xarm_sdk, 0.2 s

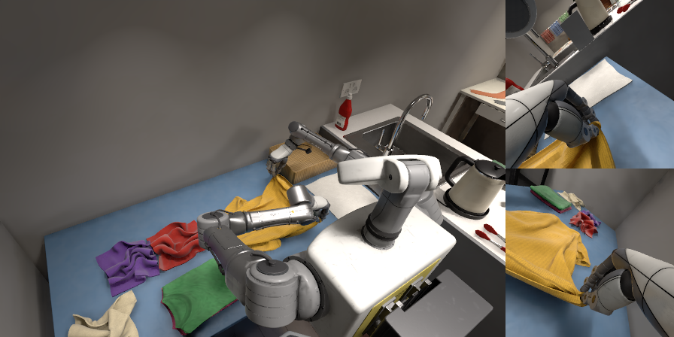R 736 -267 98, 0 13 -99, 5 99 13, 0, tips 18 49 133, 26 61 136, 7 58 135, -11 54 131. L 410 -266 98, 1 -13 -99, -1 99 -13, 0, tips 18 -46 133, 25 -61 135, 7 -59 135, -11 -55 131. Base. Camera -120 446 1081, 63 -42 -66, -52 -85 5
right.set_servo_cartesian([736.4, -266.7, 98.1, 172.7, -0.1, 177.3])
right.set_gripper_position(0)
right.move_thumb(18.3, 48.5, 132.6)
right.move_index(25.6, 61.1, 135.9)
right.move_middle(6.7, 57.5, 134.5)
right.move_ring(-11.0, 53.9, 131.4)
left.set_servo_cartesian([409.9, -266.2, 97.7, -172.5, 0.4, -179.6])
left.set_gripper_position(0)
left.move_thumb(17.8, -45.9, 133.4)
left.move_index(24.7, -60.7, 135.5)
left.move_middle(6.8, -59.1, 134.9)
left.move_ring(-11.3, -55.0, 130.9)
base.move(0.0, 0.0, 0.0)

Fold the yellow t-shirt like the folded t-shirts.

right.set_servo_cartesian([738.3, -256.5, 115.7, 171.5, 0.0, 175.8])
right.move_thumb(19.4, 66.6, 124.3)
right.move_index(22.6, 46.5, 130.3)
right.move_middle(6.5, 52.6, 132.1)
right.move_ring(-11.0, 53.7, 131.4)
left.set_servo_cartesian([406.7, -255.2, 116.1, -171.7, 0.1, -179.6])
left.move_thumb(19.7, -65.4, 125.1)
left.move_index(22.6, -48.4, 130.6)
left.move_middle(6.4, -54.5, 132.7)
left.move_ring(-11.4, -55.4, 130.9)
base.move(0.1, 0.0, 0.0)
